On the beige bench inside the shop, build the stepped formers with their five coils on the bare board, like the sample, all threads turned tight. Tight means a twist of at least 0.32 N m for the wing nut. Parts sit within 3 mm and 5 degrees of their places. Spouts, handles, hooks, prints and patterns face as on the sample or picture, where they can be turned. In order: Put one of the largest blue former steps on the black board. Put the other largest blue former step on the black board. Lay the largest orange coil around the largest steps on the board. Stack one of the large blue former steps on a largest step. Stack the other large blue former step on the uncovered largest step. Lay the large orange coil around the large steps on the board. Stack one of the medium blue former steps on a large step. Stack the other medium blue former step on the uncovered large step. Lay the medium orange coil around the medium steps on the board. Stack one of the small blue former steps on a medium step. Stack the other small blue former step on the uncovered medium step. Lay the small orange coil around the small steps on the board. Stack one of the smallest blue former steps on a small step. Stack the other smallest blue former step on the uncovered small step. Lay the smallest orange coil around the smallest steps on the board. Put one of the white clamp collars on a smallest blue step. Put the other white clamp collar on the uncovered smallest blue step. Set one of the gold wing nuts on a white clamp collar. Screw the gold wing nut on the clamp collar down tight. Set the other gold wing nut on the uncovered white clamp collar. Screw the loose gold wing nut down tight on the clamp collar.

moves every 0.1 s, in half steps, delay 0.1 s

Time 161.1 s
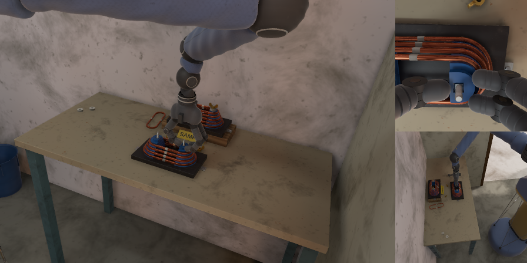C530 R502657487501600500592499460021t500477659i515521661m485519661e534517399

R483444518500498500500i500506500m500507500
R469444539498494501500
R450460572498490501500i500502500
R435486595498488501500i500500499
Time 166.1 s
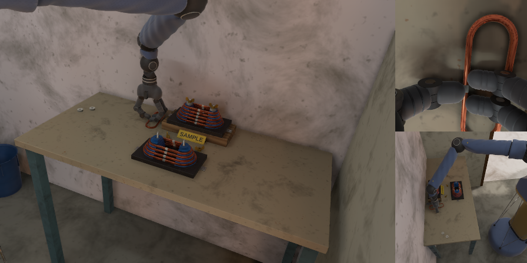C530 R461675565501600500597499477000t500493656i515515658m485516658e494529481

R500500496t500512492i500489495
R500486496i500488495m500489495
R499466494501504502500t500513492m500488495
R504432486501518502500t500514491i500487494
R508404473500536500500
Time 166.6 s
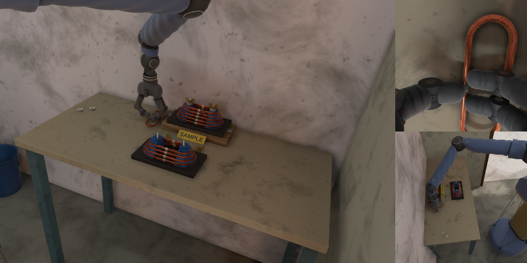C530 R462671565500600500597500474000t500493657i515515659m485515659e496527479

R521400446500556500500t500515490m500487494
R530408425500570500500e559468428
R541428406498576501500
R544446395498576501500t500515489i500486493m500487493
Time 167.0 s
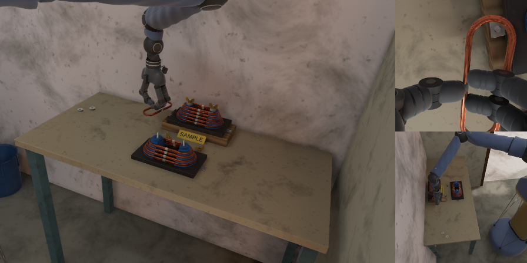C530 R467651552501600501576500435000t500493658i515515659m485515660e508519465

R547466384498578501500
R548474382498578501500
R550482381496578502500
R549488383498578501500
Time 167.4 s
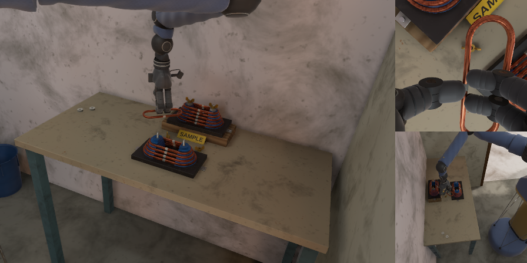C530 R478644528500600501526501404000t500493658i515515660m485515660e522517441

R548496386498574501500
R543506393498568501500
R535520416498550501500
R525530439498532501500
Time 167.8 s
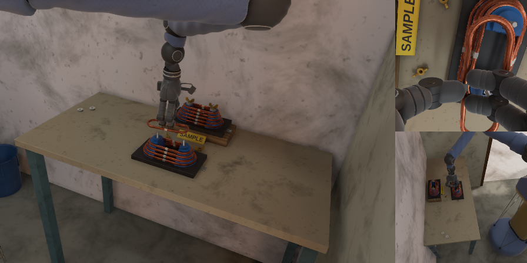C530 R488644504500600501473501404000t500493658i515515660m485515660e531518416

R512530467498516501500
R503522485
R500510496
R497500499
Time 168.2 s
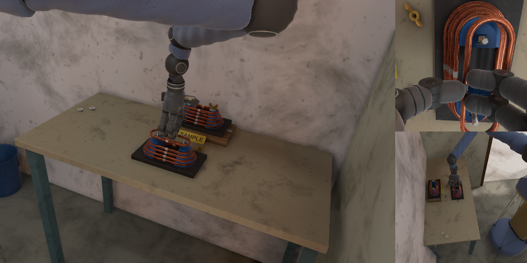C530 R491651498500600500463500407000t500493658i515515660m485515660e532519409

hold
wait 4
R497496499t500516487
hold
hold
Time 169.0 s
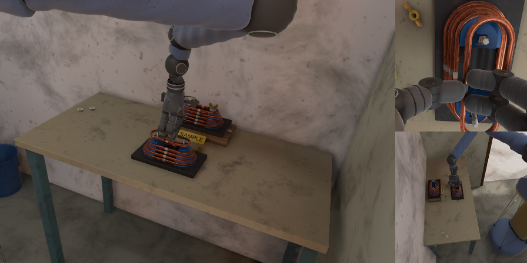C530 R491651498500600500463500407000t500493658i515515660m485515659e532519409

hold
R499492498515500494500
R500492500527502488500
R498498496522502491500
R496506497
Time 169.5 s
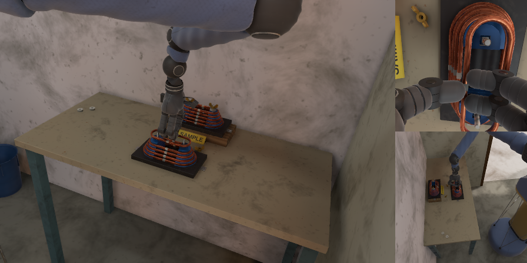C530 R492651498503600507463508407000t500493658i515515660m485515660e533519403

R498508501
R499508503
R498506501
R498502501
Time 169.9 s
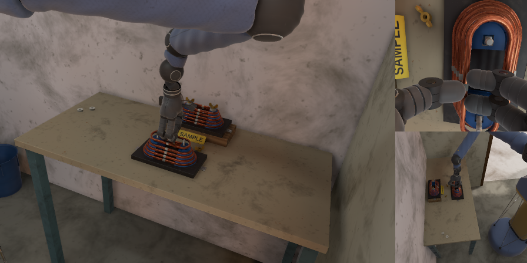C530 R492653499506599514463515408000t500493658i515515660m485515659e533519402

R498502501496500502500
R499506503491500505500
R499510503485500506500
R499510503483500507500
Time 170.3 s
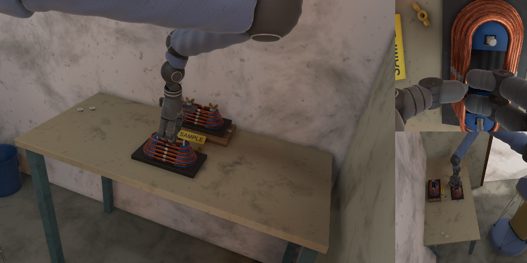C530 R492655499504599511463511408000t500493658i515515660m485515659e533520405

R498508501488500504500
R499504498
hold
hold
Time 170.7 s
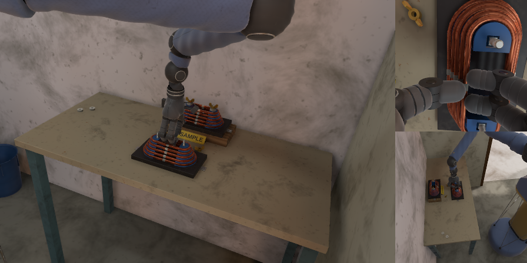C530 R492657499501600502463502407000t500493658i515515660m485515660e532521410

Rt500508494i500493497m500493497
Rt500501500i500499500m500499500
R496496497t500498500i500501500m500502500
Rt500497500i500503500m500503500
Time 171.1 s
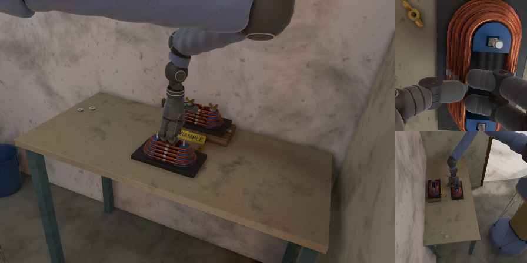C530 R492657499501600502463502407000t500493658i515515660m485515660e532521411

R497494499t500496500i500505500m500505500
R499490498t500488500i500508500m500508500
R497476499t500485501i500509500m500509500
R492458502i500505500m500505500
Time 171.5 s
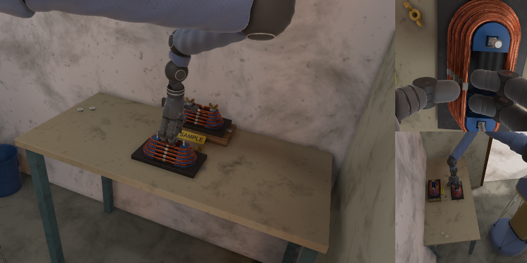C530 R492656499501600502463502407014t500484658i515521660m485521660e532521410

R476442510t500493500m500501500
R457436525
R428450547497500499500e486492568
R402472563
